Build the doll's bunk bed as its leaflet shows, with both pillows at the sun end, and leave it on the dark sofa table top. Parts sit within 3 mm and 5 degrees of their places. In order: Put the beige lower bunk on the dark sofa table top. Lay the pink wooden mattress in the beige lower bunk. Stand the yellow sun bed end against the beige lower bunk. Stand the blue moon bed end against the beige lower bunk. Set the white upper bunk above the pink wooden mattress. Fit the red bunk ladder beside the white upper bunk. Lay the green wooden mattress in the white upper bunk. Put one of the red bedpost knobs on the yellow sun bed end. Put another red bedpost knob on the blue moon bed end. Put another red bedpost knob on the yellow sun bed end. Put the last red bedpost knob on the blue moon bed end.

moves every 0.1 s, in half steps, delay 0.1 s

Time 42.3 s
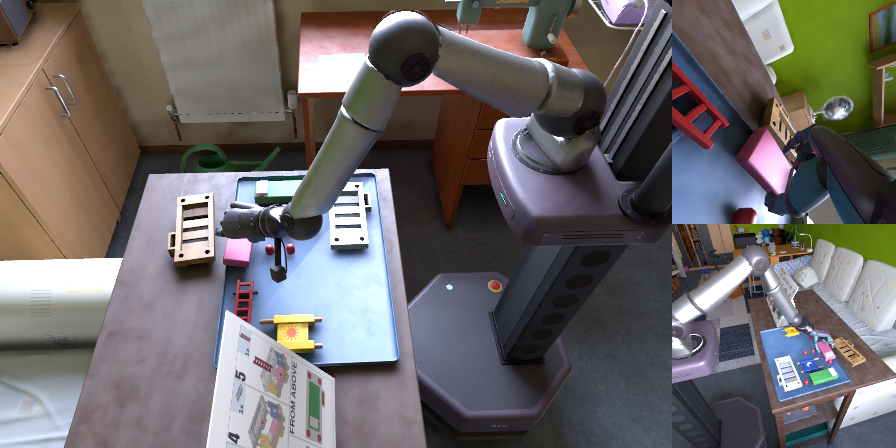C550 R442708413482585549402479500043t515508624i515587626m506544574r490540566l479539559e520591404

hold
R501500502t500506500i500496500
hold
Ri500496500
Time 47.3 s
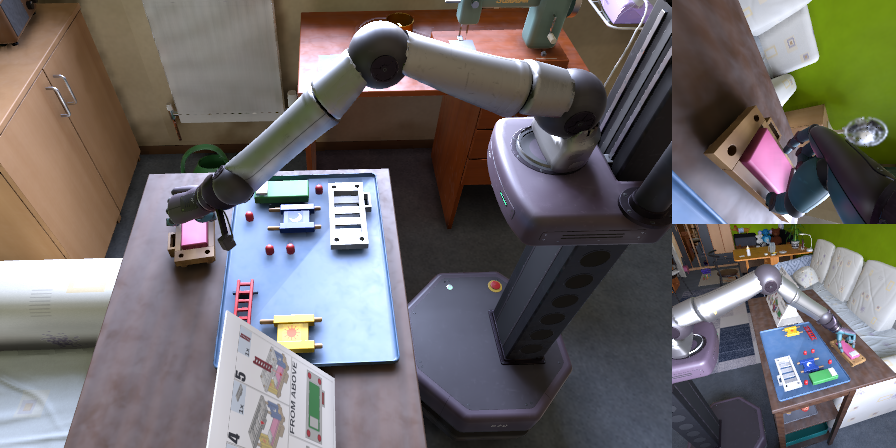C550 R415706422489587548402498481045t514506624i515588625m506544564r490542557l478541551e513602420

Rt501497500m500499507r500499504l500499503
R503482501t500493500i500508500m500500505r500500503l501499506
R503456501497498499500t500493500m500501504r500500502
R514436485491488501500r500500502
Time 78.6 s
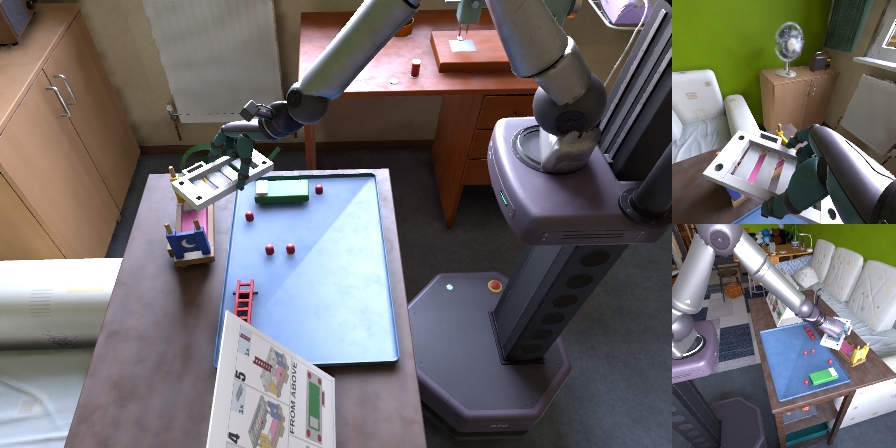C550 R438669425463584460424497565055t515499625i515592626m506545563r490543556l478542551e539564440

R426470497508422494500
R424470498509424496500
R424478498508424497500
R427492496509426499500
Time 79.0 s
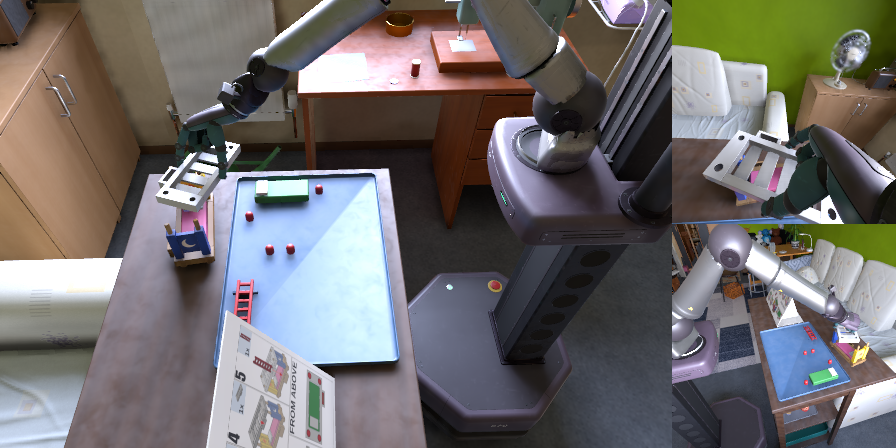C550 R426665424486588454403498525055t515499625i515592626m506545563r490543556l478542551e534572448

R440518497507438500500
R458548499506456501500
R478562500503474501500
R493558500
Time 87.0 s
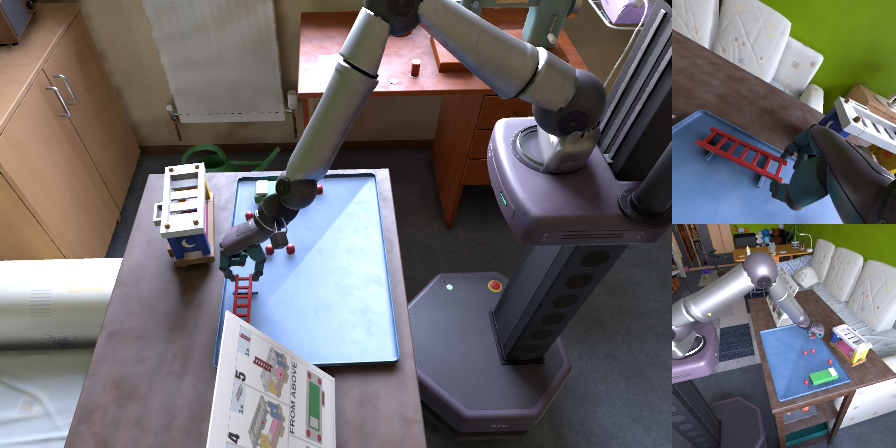C550 R448705386497598479400496495017t515525624i515569625m507544570r490540562l479539556e519588436

R501396502
R497394502508496504500m500500497r500500497l500500498
R489390505521490513500
R482394510535482523500
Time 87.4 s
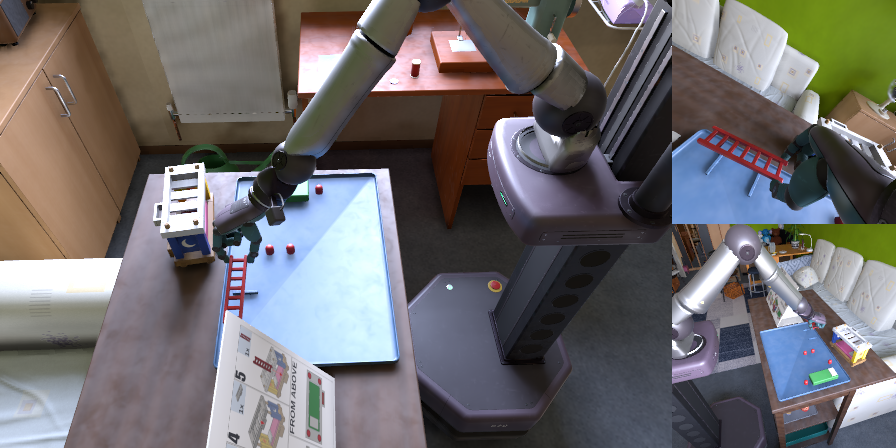C550 R447688386496598481400495494017t515525624i515569625m507544567r491540559l479539554e528574425

R476404511546474532500m500500497r500501498l500501499e553452443
R472422516553470539500
R470438520555468545500
R469448521552468549500m500501499r499501499l500501499
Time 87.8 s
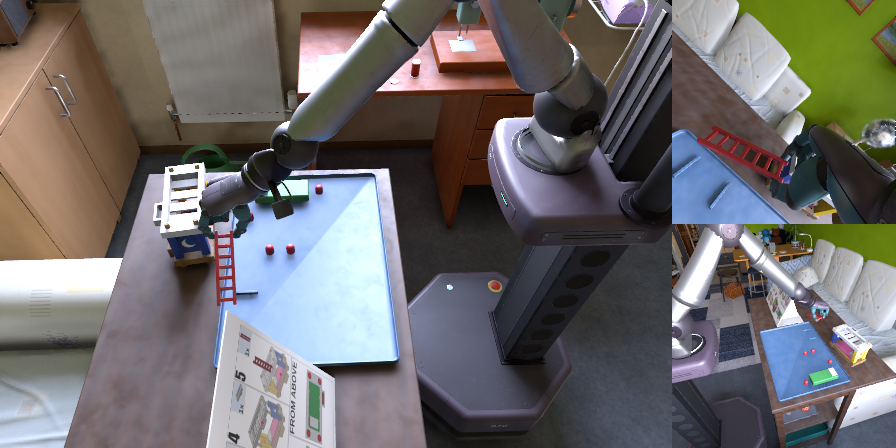C550 R442673389479598505405481477017t515525624i515569625m507544564r491540557l479540552e537564414

R470454520547468552500
R469458518544468555500
R470464520541466557500m500501500r500502499l500501499
R467462522539464558500
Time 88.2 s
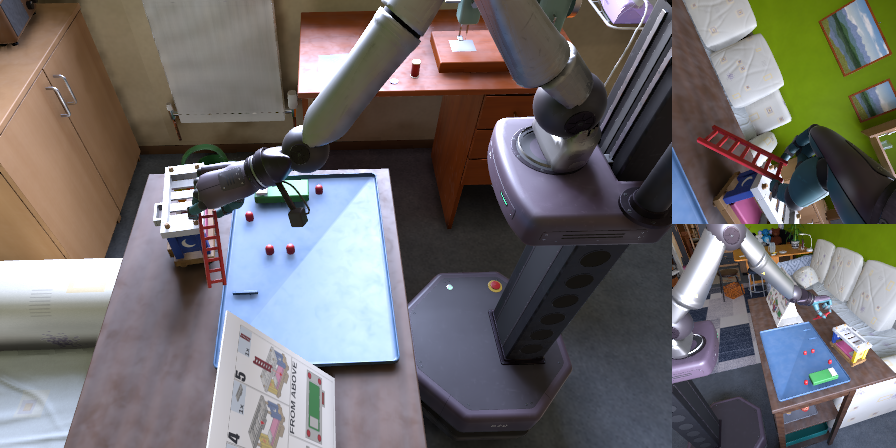C550 R436665393449582525419465452017t515525624i515569625m507545563r490541557l478541551e537564422

R465462526537460555500
R458456531537454552500
R454452536536448546500
R448448540536444539500
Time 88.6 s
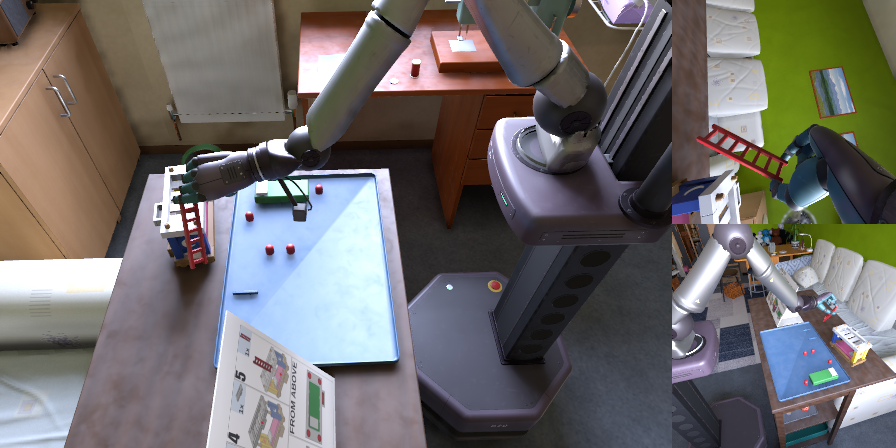C550 R428657397421556525447457427017t515525624i515569625m507545563r490543556l478542551e533568430

R444444545537442530500
R440440548541440521500e497518553
R439438549543442517500e494516531
R437444550544442516500
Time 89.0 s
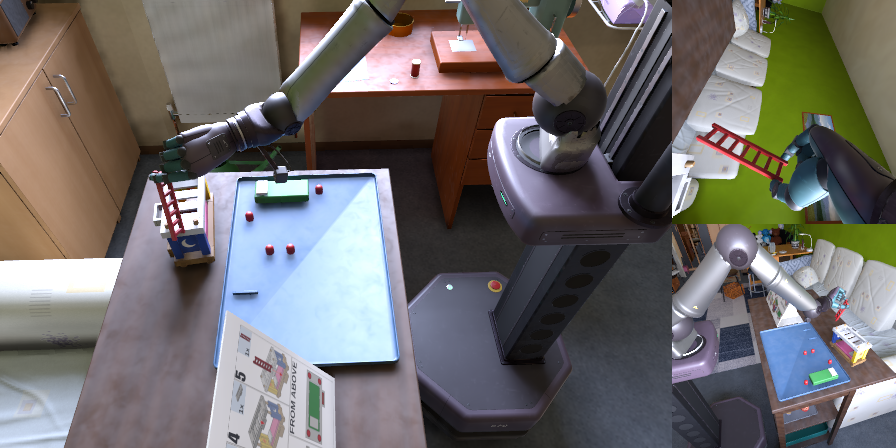C550 R418646403407537506482469407017t515525624i515569625m507545563r490543556l478542551e532572441

R437458550544444519500
R445486547539450519500
R462526533530462516500
R479554519517476510500
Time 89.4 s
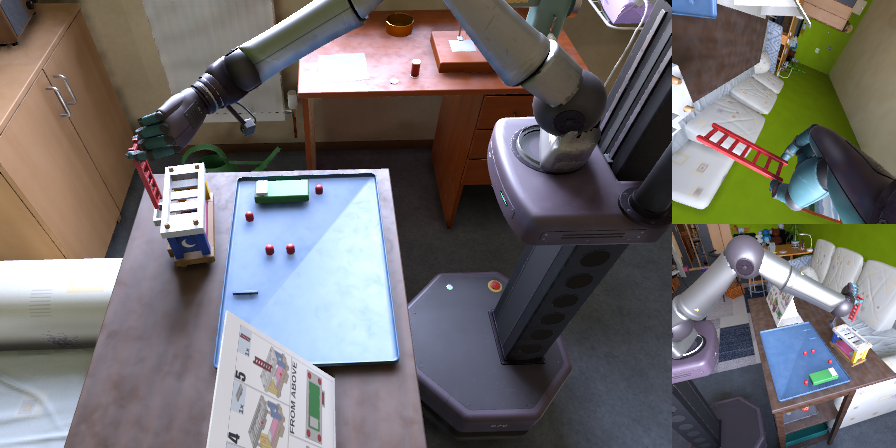C550 R407640410405528485514493401017t515525624i515569625m507545563r490543556l478542551e528577443

R491558508t500512497
R498544504502496503500
R501524502
hold
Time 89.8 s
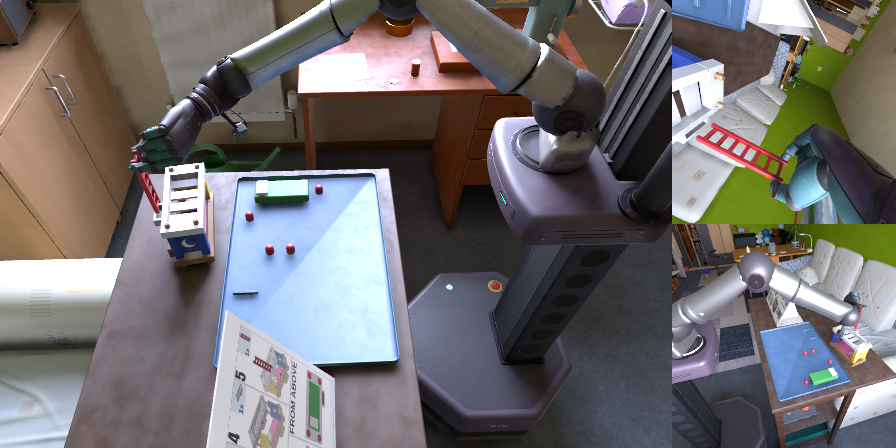C550 R405649411406526479522499402017t515525624i515568625m507545563r490543556l478542551e522586445

hold
hold
R504502499501500502500
R507506500502500503500t500509498i502490498
R507506500t500507499i502492499
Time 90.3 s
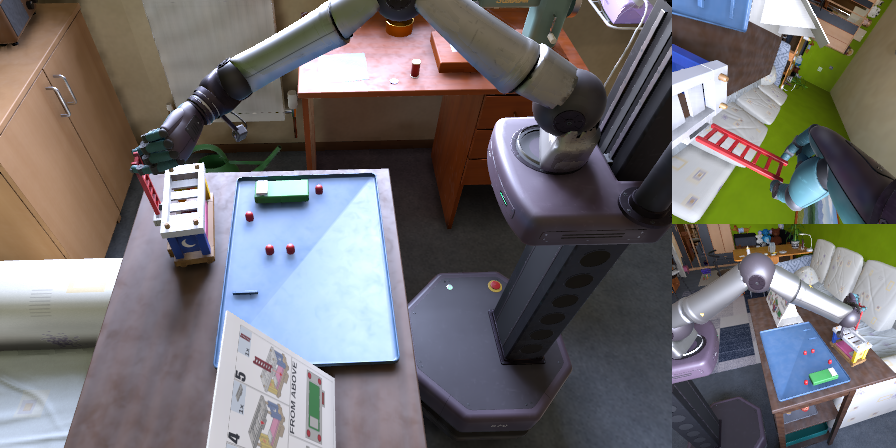C550 R405650411406526479522499402017t515525624i515568625m507545563r490543556l478542551e522587445

R506504501501500504500t500506499i501494499l500500501
R503502501t500505499i501495499m500499502r500500501l501499501
Rt500504499i500496499r500499502l501499502
R503500501500500500500m500499503r500499503l501499502
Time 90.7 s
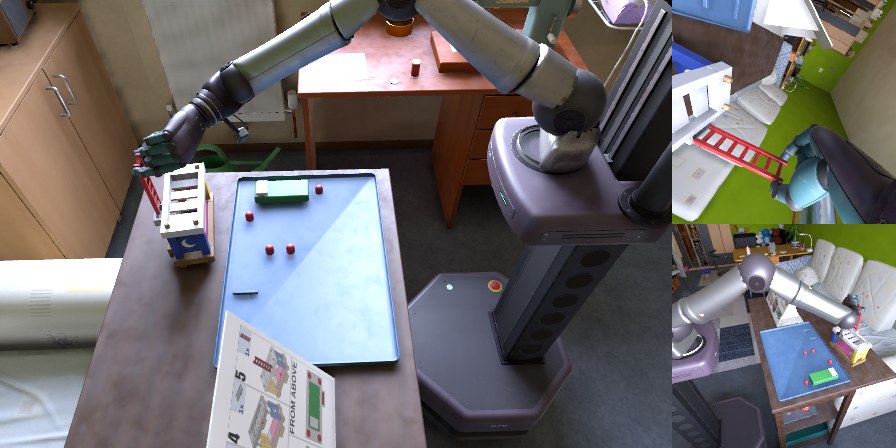C550 R406651411405524479522500402018t514524624i515569625m507545563r490543556l478542551e522587445

Ri500497499m500500503r500499503l500499502
Rt500503500m500500503l500499502
Rr500500502
Rm500500502l501500502
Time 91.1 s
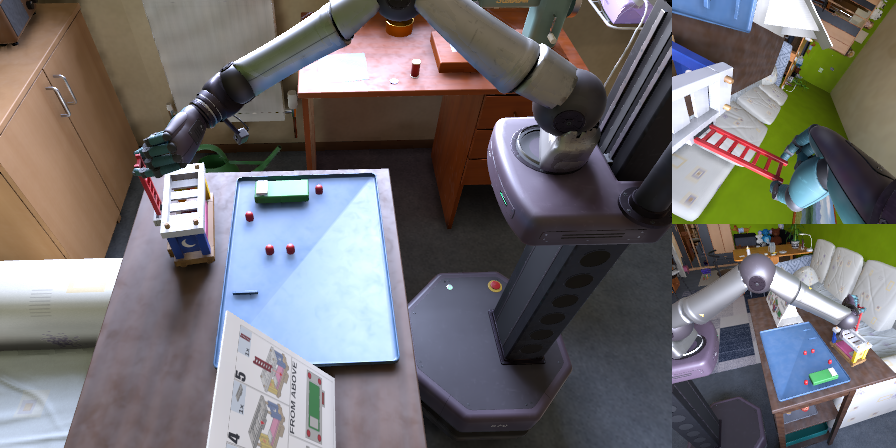C550 R406651411405524479522500402018t514524624i515569625m507544567r490541560l478540554e522587445

hold
Rt501503499r500499501
Ri500498500
Rm500500501
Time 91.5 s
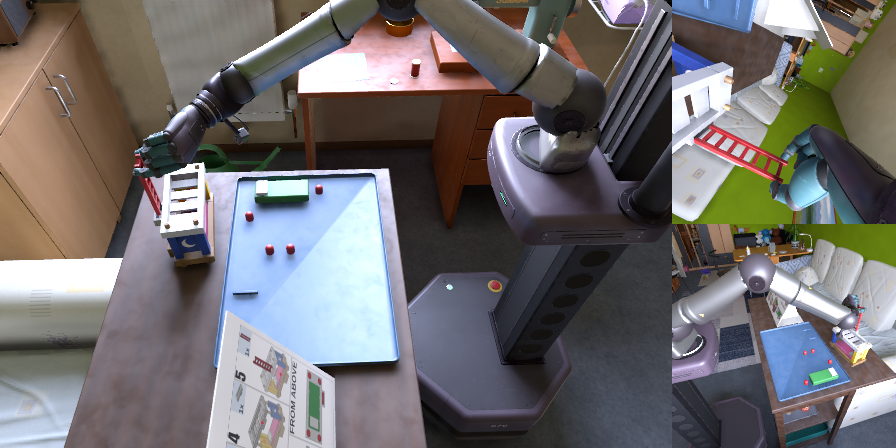C550 R406651411405524479522500402019t515523624i515569625m507544569r490541561l479540556e522587445

R502496499500502500500
R502496496497504499500i500497500
R502494496496506498500
R503498498
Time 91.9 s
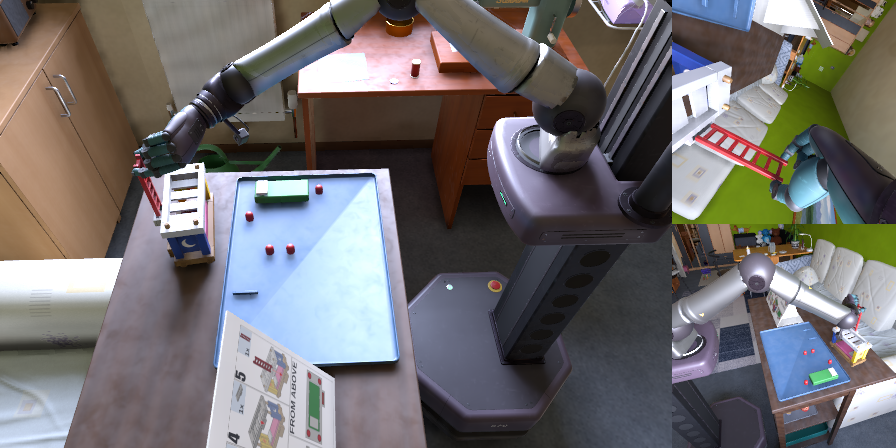C550 R406651411405524480520499402018t515524624i515570626m507544570r490541562l479540556e522587445

hold
hold
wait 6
R501496502501494502500
R502496503502490503500
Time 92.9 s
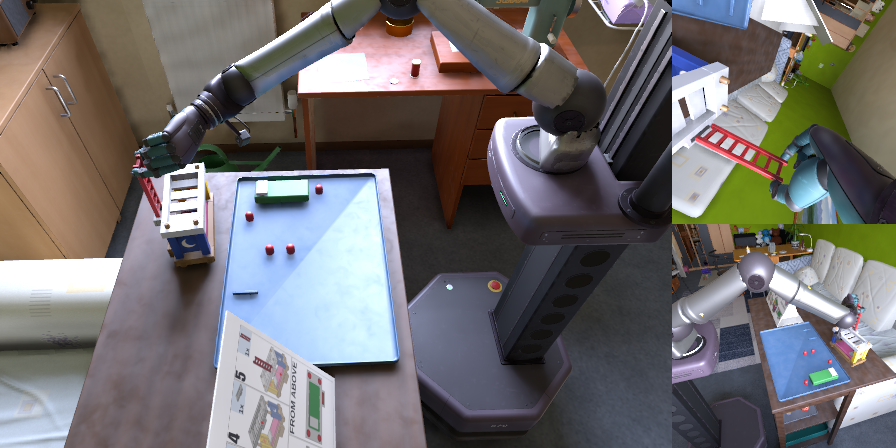C550 R406651411405525481519498402018t515524624i515570626m507544570r490541562l479540556e522586445

R501498504502490503500
R502500503
R501500502500498500500
R503498501
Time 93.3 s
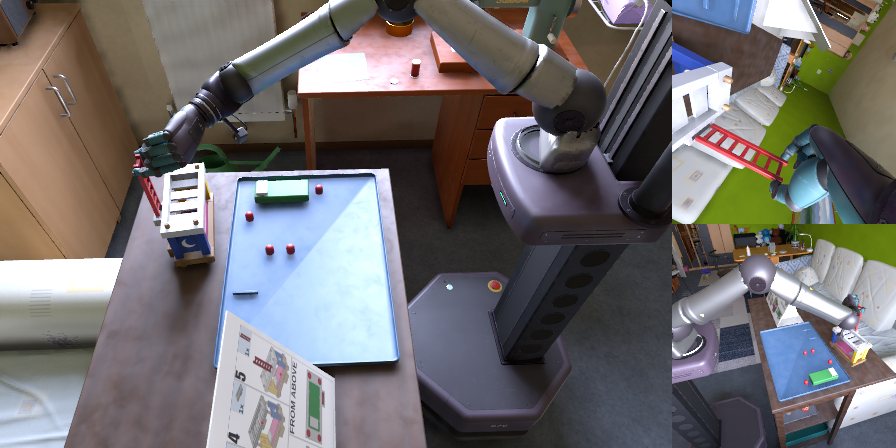C550 R406651411406524477524500403018t515524624i515570626m507544570r490541562l479540556e521588445

hold
hold
hold
hold
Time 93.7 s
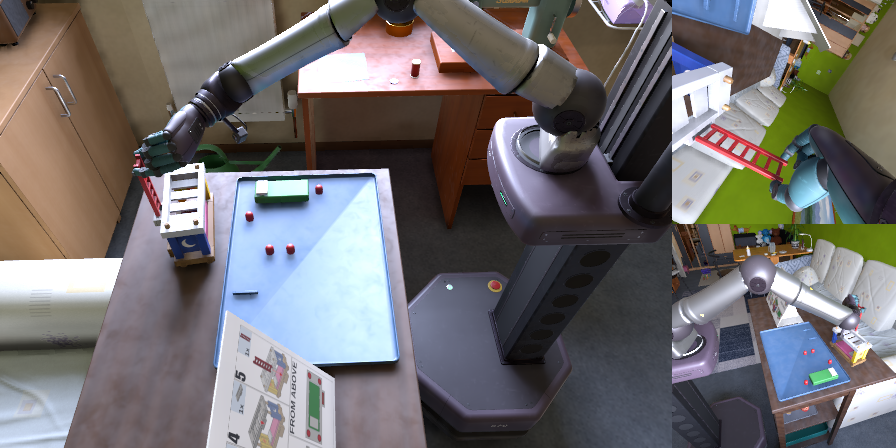C550 R406651411406524477524500403018t515524624i515570626m507544570r490541562l479540556e521588445

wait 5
R503500501
hold
R503502501
R503506501
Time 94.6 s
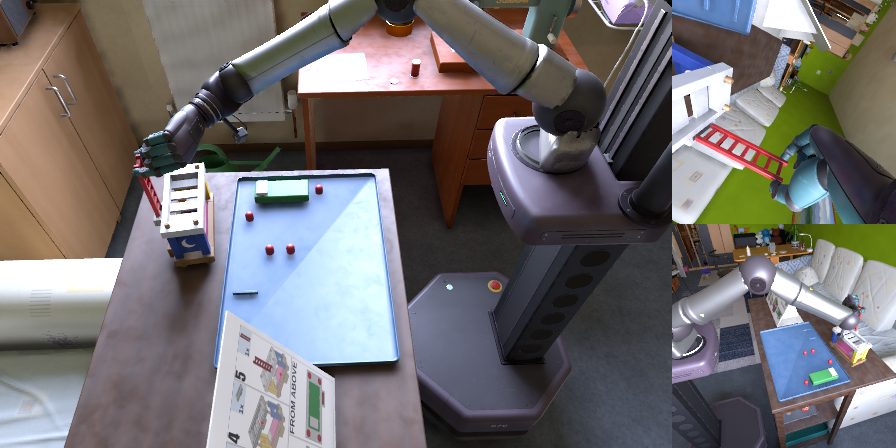C550 R406651411406524477524500403018t515524624i515570626m507544570r490541562l479540556e521588445

R503508501
hold
hold
R503500501
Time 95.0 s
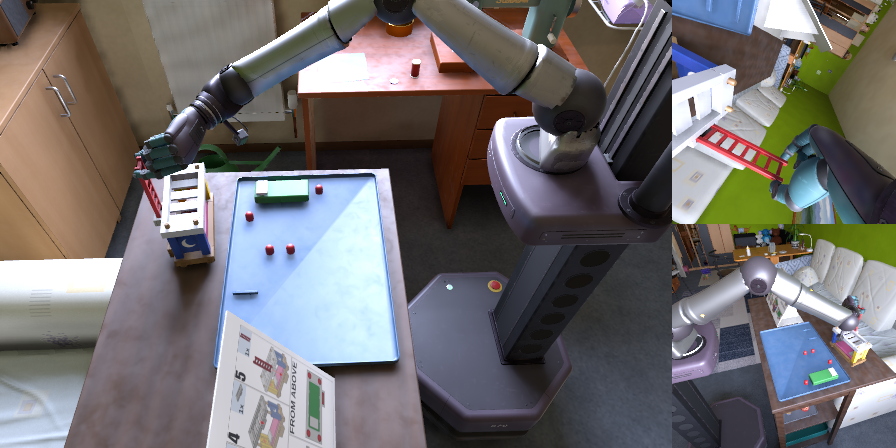C550 R406652411406524477524500403018t515524624i515570626m507544570r490541562l479540556e521589445

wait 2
R501514502
R501534502
R503564501
R502586499
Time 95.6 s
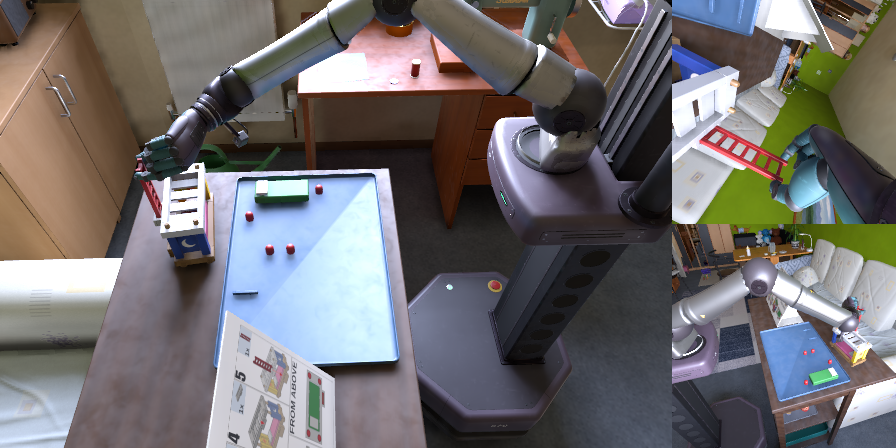C550 R406655411406524477524500403018t515524624i515570626m507544570r490541562l479540556e520590446

R502594499e476566511
R502588499
R504566502
R504544502
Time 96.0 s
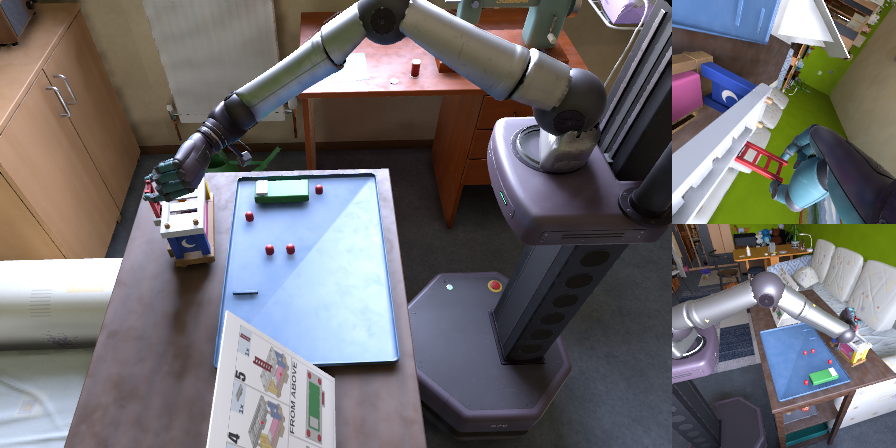C550 R405669411406524477524499403018t515524624i515570626m507544570r490541562l479540556e517600447

R503520501
hold
hold
hold
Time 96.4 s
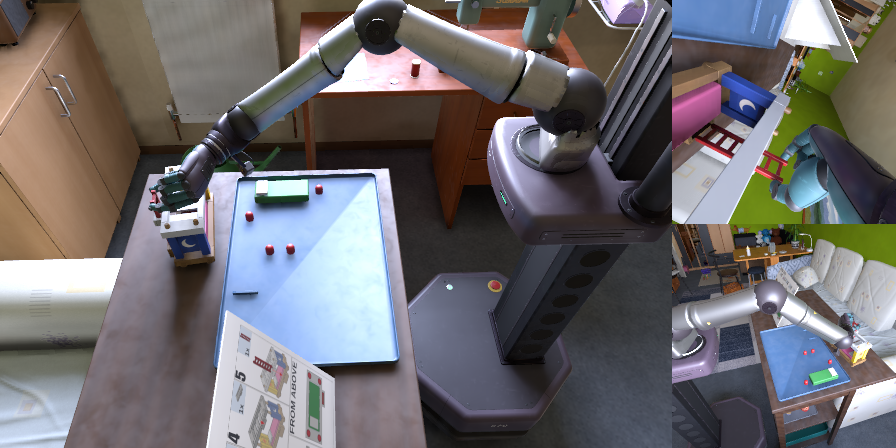C550 R406675411406524477524500403018t515524624i515570626m507544570r490541562l479540556e515604448

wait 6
R503500501
hold
hold
R502500499
R502502499
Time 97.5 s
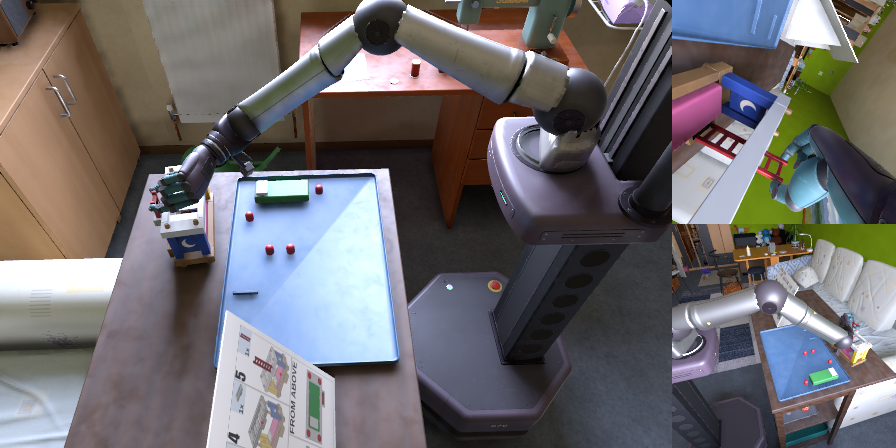C550 R406675411406524477524500403018t515524624i515570626m507544570r490541562l479540556e515604448

R502506499
R503508501
R503506501
hold
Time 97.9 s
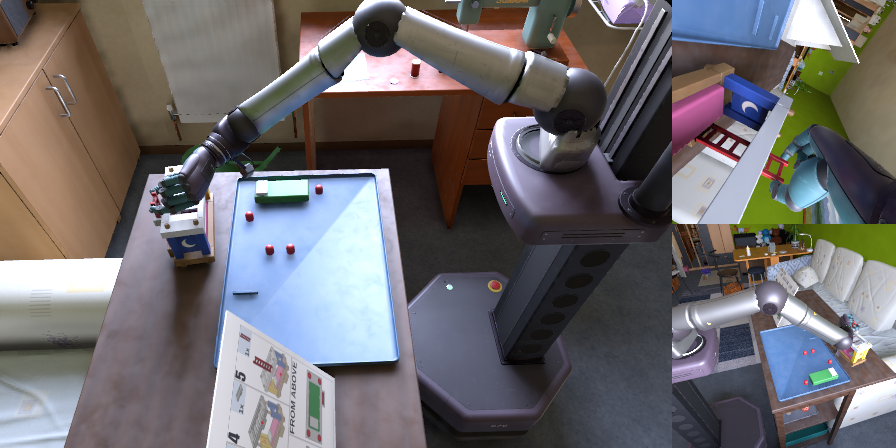C550 R406677411406524477524500403018t515524624i515570626m507544570r490541562l479540556e515605447

hold
hold
R503492501
R503486501
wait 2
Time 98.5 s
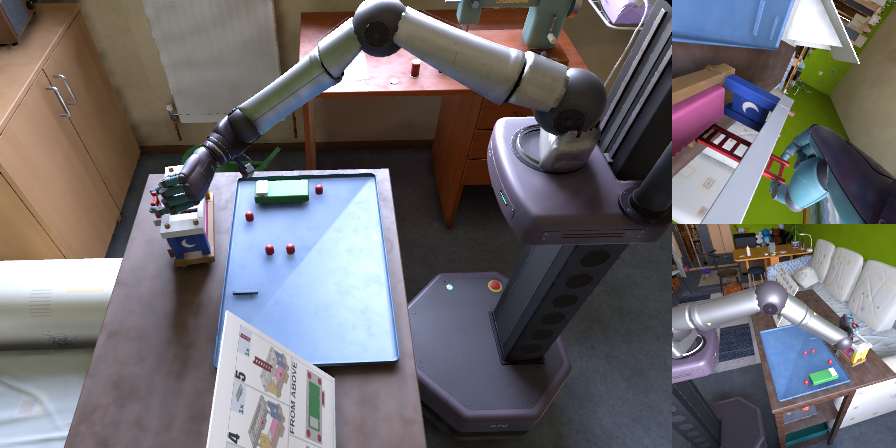C550 R406676411406524477524500403018t515524624i515570626m507544570r490541562l479540556e515605447

hold
hold
hold
hold
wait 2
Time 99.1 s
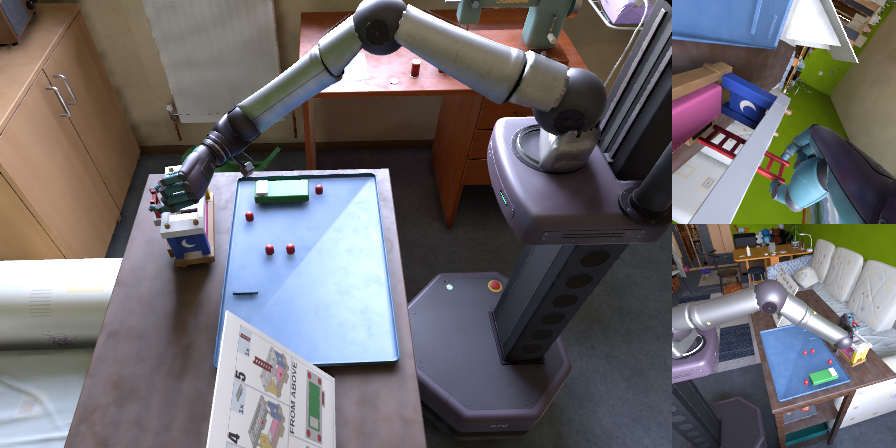C550 R406675411406524477524500403018t515524624i515570626m507544570r490541562l479540556e515604447

hold
R501500502501500497500
R501504502
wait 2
R503502501
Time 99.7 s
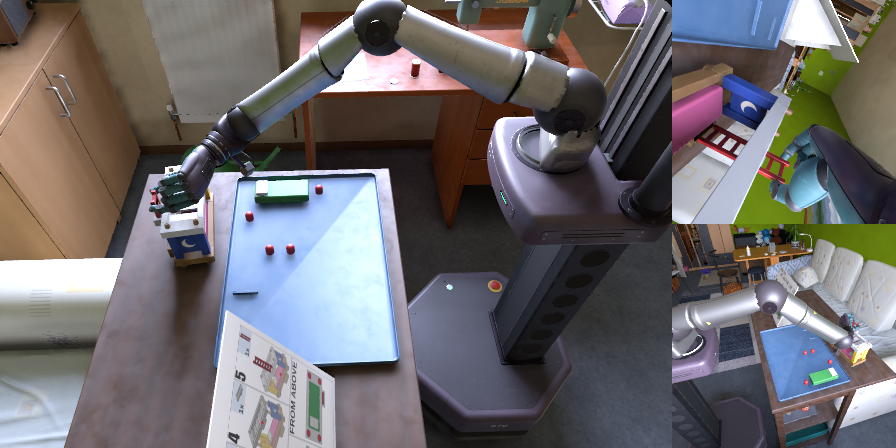C550 R406676411406525477524499403018t515524624i515570626m507544570r490541562l479540556e515604447

R503502501
R503506501
R500508500
hold
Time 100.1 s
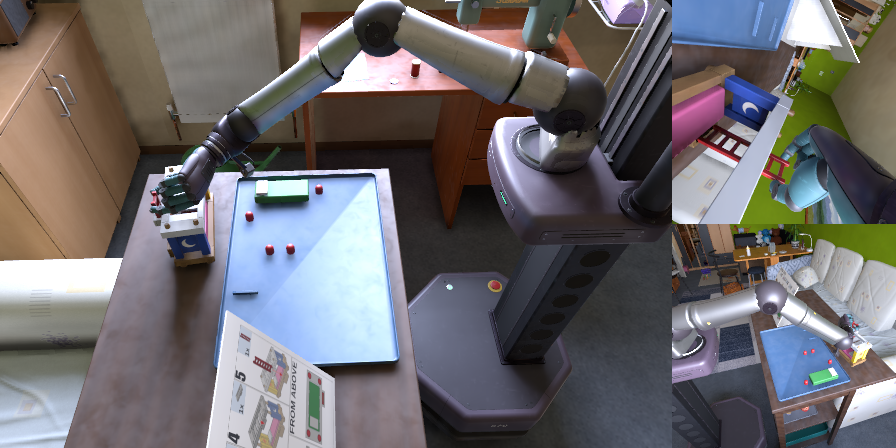C550 R406677411406525477524500403018t515524624i515570626m507544570r490541562l479540556e515605447

hold
R503498501
hold
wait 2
R503508501
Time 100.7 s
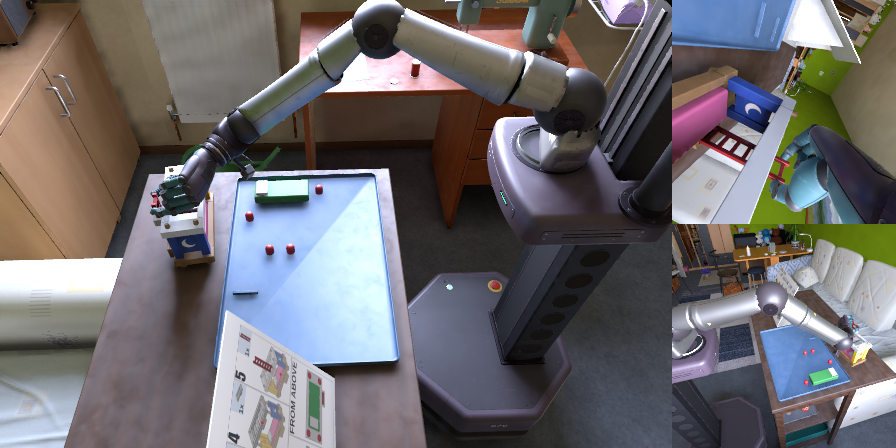C550 R406678411406525477524500403018t515524624i515570626m507544570r490541562l479540556e515606447

R503516501
R503522501
R503518501
R503512501
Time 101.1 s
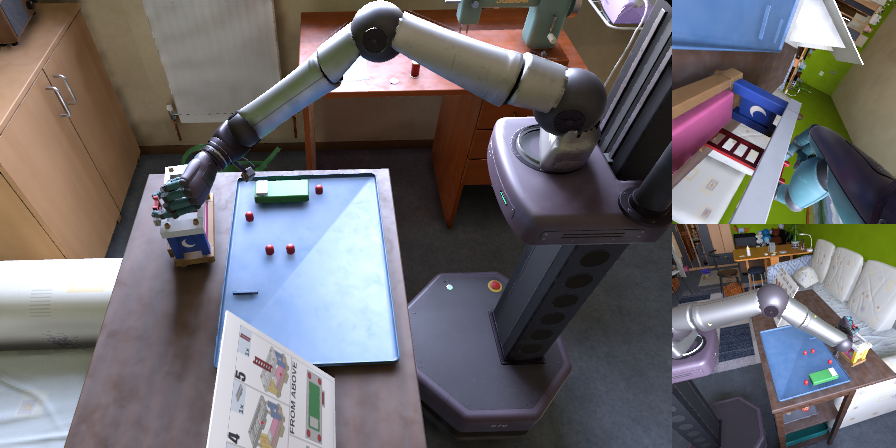C550 R406681411406525477524500403018t515524624i515570626m507544570r490541562l479540556e514607447

hold
hold
hold
Rt500502500
R501496502t500501500i500499500
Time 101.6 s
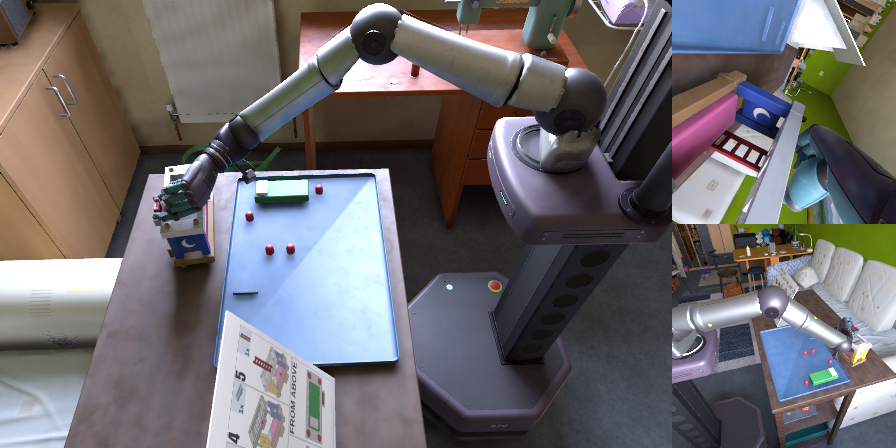C550 R406682411406525477524499403018t515524624i515570626m507544570r490541562l479540556e514609447

R501492502t500499500i500501500
R502486499t500497500i500503500
R502474499t500495500i500505500
R502464499i500505500
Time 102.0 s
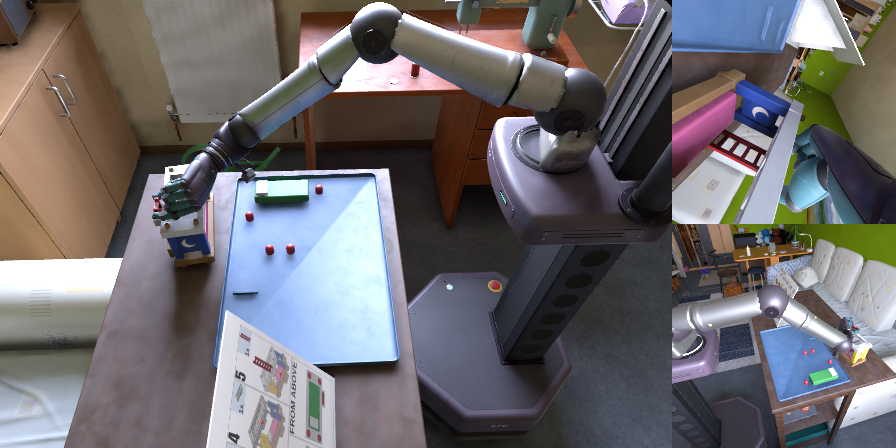C550 R406681411406525477524500403021t514522624i515572626m507544570r490541562l479540556e514608447

R503470501t500498500m500500502r500500502l500500502
R503482501m500500503
Rm500500504r500500502
Ri500499499r500500502l500500502
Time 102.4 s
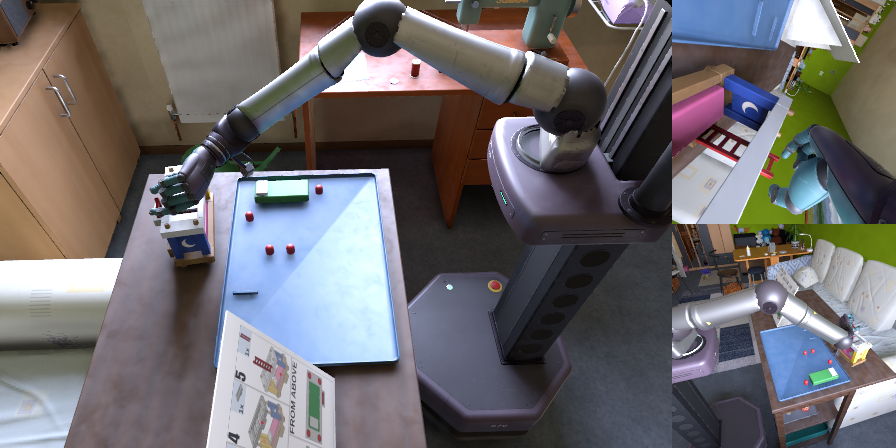C550 R406676411406525477524500403026t514519624i515576626m507544572r490541563l479540557e515605447

Rr500500502
Rt501500500l500499501
R507486503499500498500t501488500i500512500r500500501l500499501
R512466507501500494500t500482500i500517500
R533458524502502484500i500515500
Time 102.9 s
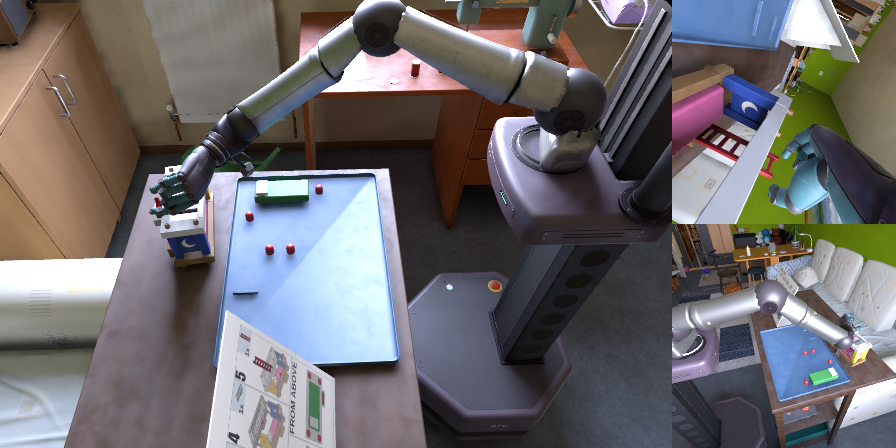C550 R406676411406525477524499403029t515517624i515578625m507544574r490541565l479539559e515604447

R565472546505502468500t500492500
R592496568505504453500e539418512
R607514580506506445500
R612526584506506441500
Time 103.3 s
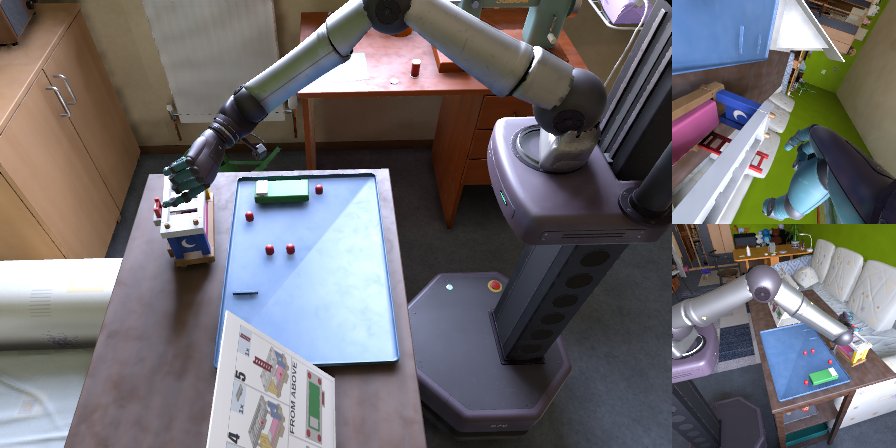C550 R414672417411539478522498403052t515501624i515592625m507544574r490540566l479539560e520592447

R612530584507508439500
R614532583507508439500
R611532582510508440500
R609534579510508443500
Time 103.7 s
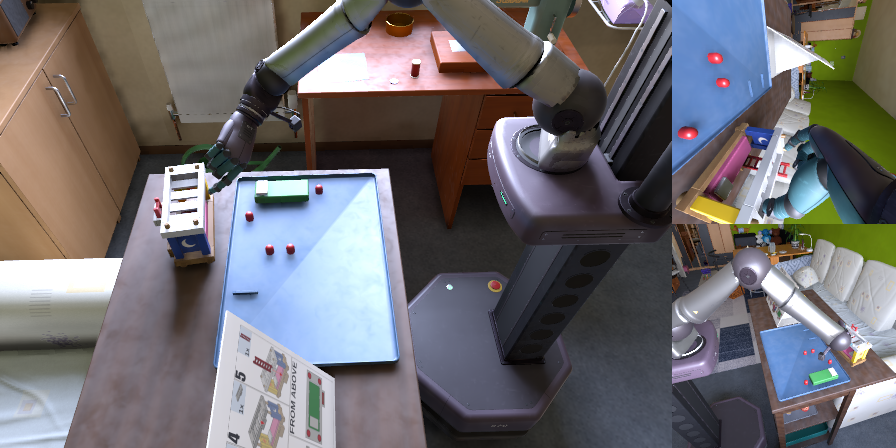C550 R433678431428567484517495402052t515501624i515592625m507544574r490540566l479539560e525582448

R602540576509510446500
R593548570510510450500
R582556561509508456500
R566566547507506464500e484530508
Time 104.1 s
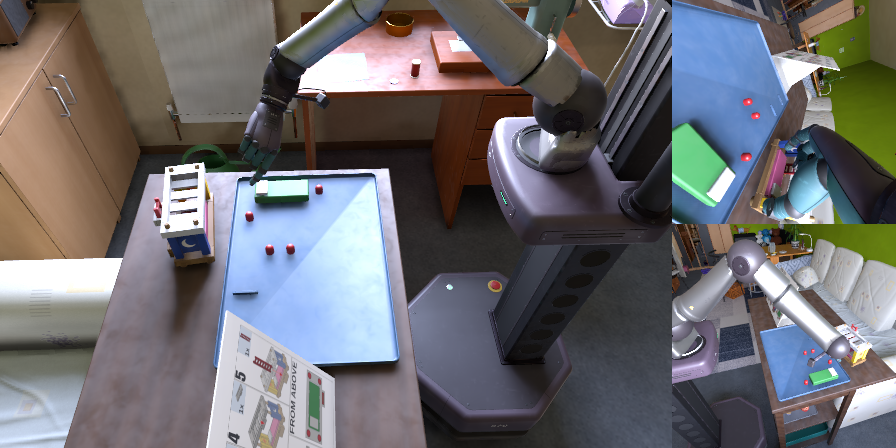C550 R451685444451587491510495401052t515501624i515592625m507544574r490540566l479539560e527579446

R546574532505504475500
R525570519503502486500
R513558508
R505538504
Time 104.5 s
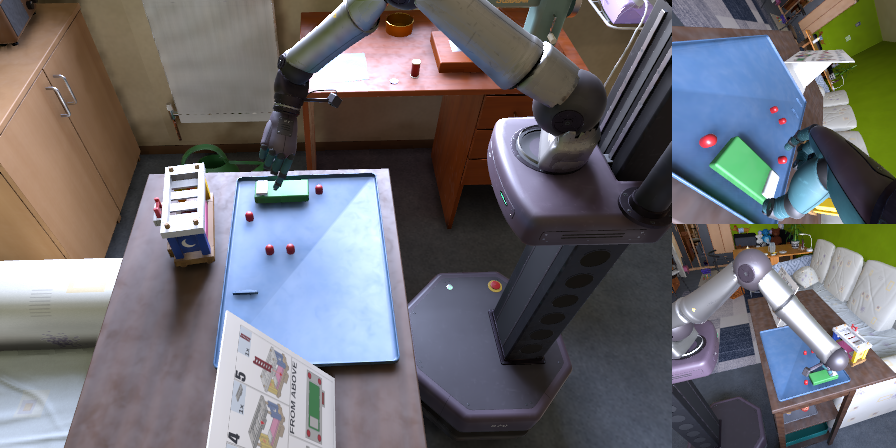C550 R461697451467594495506497400052t515501624i515592625m507544574r490541566l479539560e524585448

hold
R502506499
hold
hold
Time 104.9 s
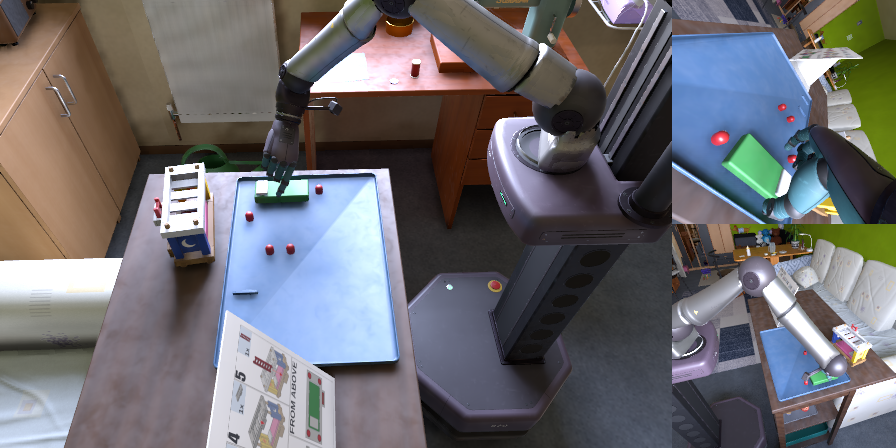C550 R461702451467594495506497400052t515501624i515592625m507544574r490540566l479539560e522588449

hold
hold
R502498499
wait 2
R502518499t500505500i500494500
R500536500502500499500
R500546500t500505500i500494500
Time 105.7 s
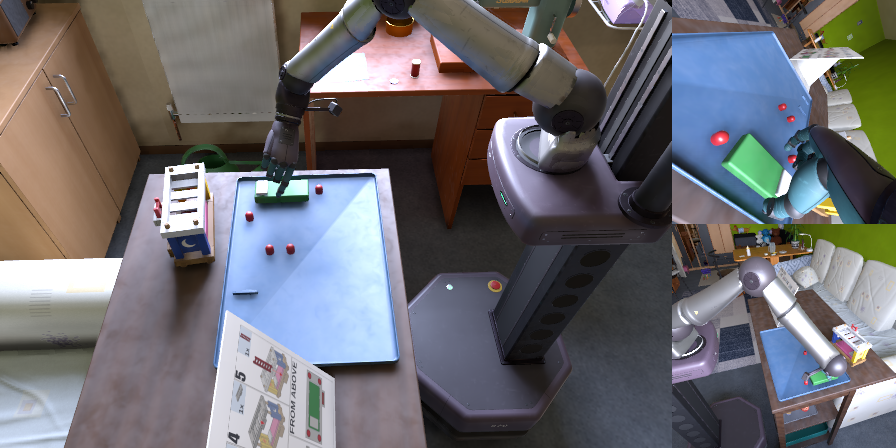C550 R461703451467594495506497400048t515503624i515589625m507544574r490540566l479539560e522588449

R500540500t500505500i500494500
R502524499t500505500i500494500
Rt500504500i500494500
Rt500504500i500495500
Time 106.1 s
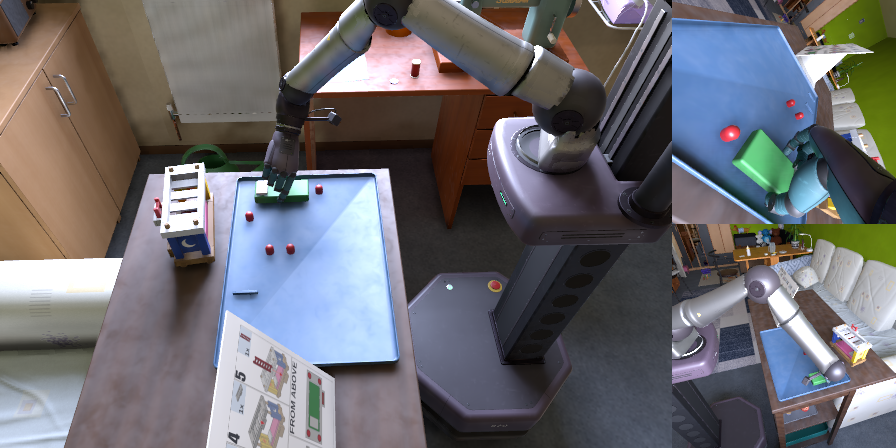C550 R461710451468595496506498400039t515509624i515582625m507544574r490540566l479539560e520593449

Rt500504500i500495500
Rt500499500i501500500
Rt501505500i501495500l500500499
Rt501510499i501489499m500500497r500500497l501500497
Rt501515498i501485498
R501486502t501514499m500500497r500500497l501501497
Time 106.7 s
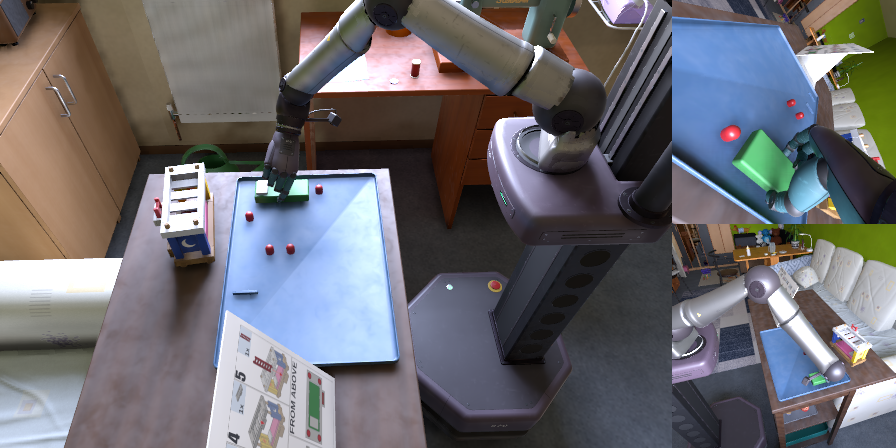C550 R461710451468595496506498400035t515512624i515578625m507544572r490541564l479539558e520594449

R501460502t501516499i502484498m500500497r500500497l501500497
R500430500m500500497l500500498
R502408499m500500497r500500497l500500498
R496396493498506504500m500500497r499500497l500500498e534432489
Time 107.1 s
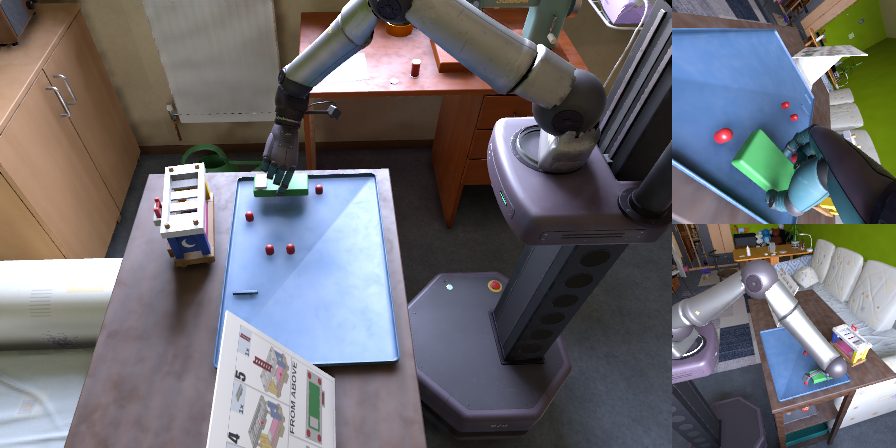C550 R461703451468595496506498400034t515512625i516578625m507544569r491540561l479539555e521590448

R485390488492516510500
R470398477488532518500m500500497r500501497l500501498
R453414466483546528500
R441436455483558536500t501516498m500500497
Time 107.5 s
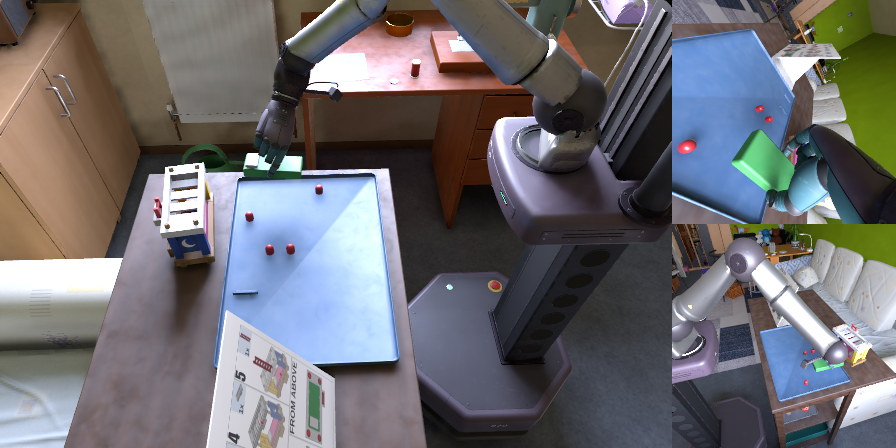C550 R457686449461592496495494400034t515512625i516578625m507544565r490541558l479540552e528578447

R435454450485564539500
R432466449490568536500m500501498r499501499l500501499
R431474448495570528500
R427476446498572518500
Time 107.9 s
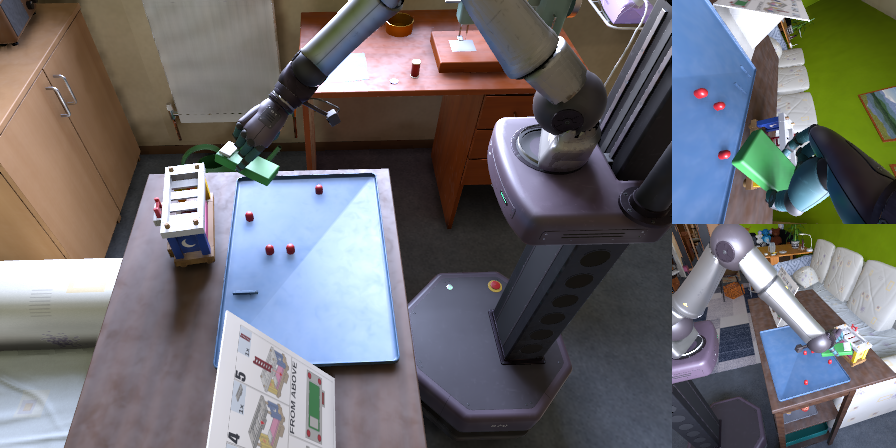C550 R445677441443582507462481409034t515512625i516578625m507545563r490542556l478541551e534570446

R420476443501574504500
R418476442499574491500
R418474442494572477500
R419472444488570467500
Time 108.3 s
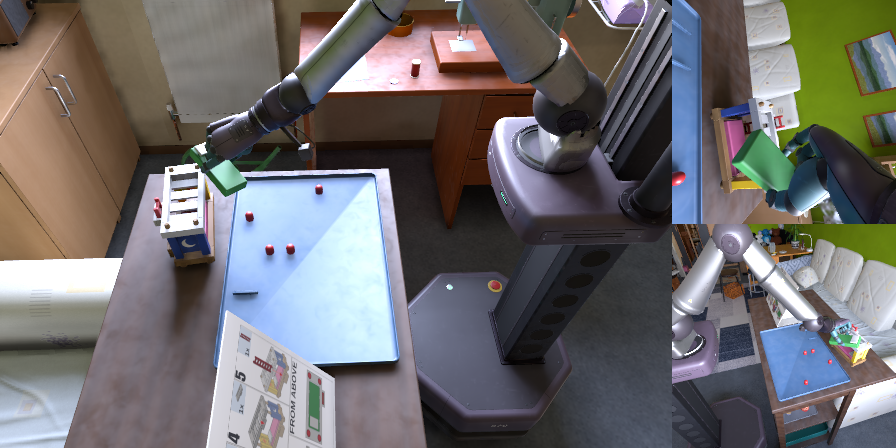C550 R431673433449581530429480433034t516512625i516578625m507545562r490542556l478541551e533568435

R420472446483568463500
R424480452481564465500
R433502458480554470500
R450524469484542480500
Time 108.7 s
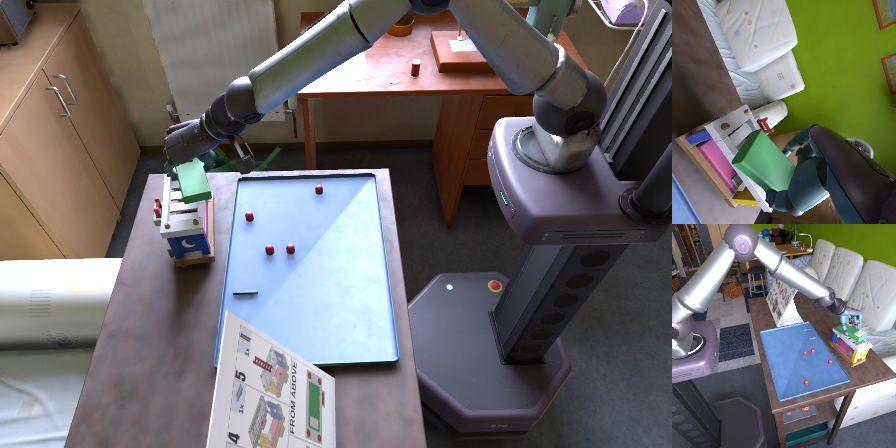C550 R419670425480592535406492467034t516512625i516578626m507545562r490542556l478541551e528573422

R472536483489526488500
R490534492
hold
hold
